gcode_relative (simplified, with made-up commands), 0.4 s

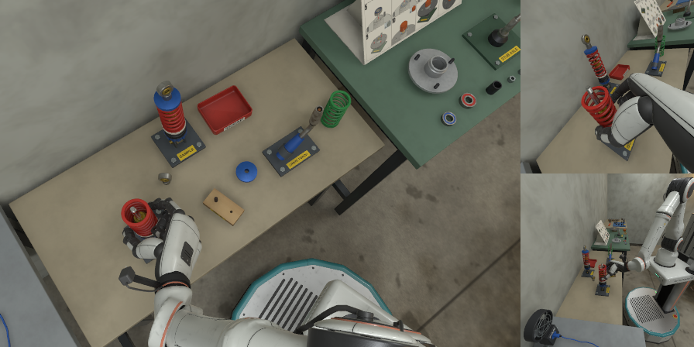R 604 32 168, 78 5 -63, -2 -99 -11, 34, tips 22 29 176, 22 106 177, 9 63 90, -14 60 81, -31 59 74. Camera 343 91 1092, 11 -31 -94, -82 -56 9

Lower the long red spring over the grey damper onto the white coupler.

G91 G1 X-4.6 Y0.0 Z3.5 A0.0 B0.0 C0.0 S43.7
M100 (thumb) -0.2 -4.1 1.0
M100 (index) 0.0 3.2 0.6
M100 (middle) 0.0 -1.5 9.6
M100 (ring) 0.1 -0.9 6.4
M100 (little) 0.6 -3.1 7.7
